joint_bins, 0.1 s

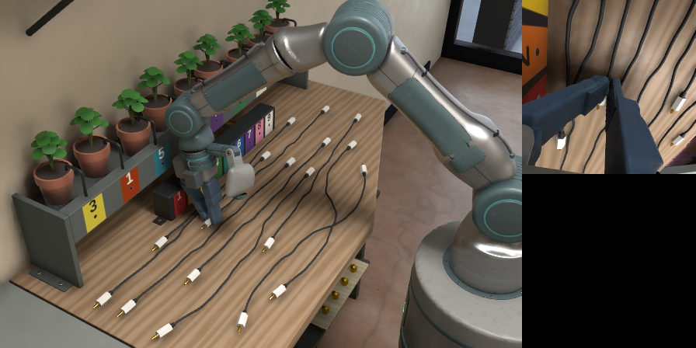R joints -13 42 87 3 62 -77, 588 136 15, -20 0 -98, -98 3 20, 3. Torso joints 60. Base. Camera -8 1009 886, 39 -71 -58, -87 -49 1

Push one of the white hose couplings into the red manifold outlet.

128 128 128 128 128 128 49 128 128 128 128
